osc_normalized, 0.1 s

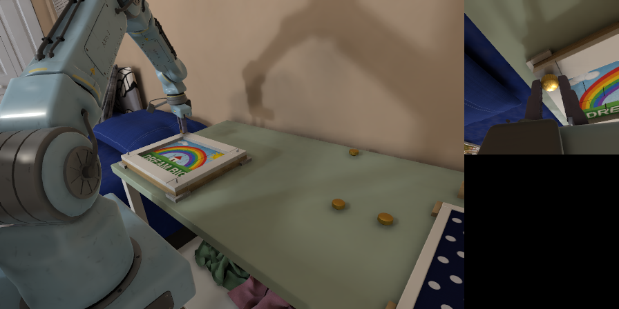R 513 392 56, 0 0 -100, -27 -96 0, 23. Base. Camera 46 -381 341, 60 67 -42, 71 -70 -10

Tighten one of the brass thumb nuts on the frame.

[0.012, -0.009, -0.002, 0.001, 0.000, -0.339, 0.48, 0.000, 0.000, 0.000]
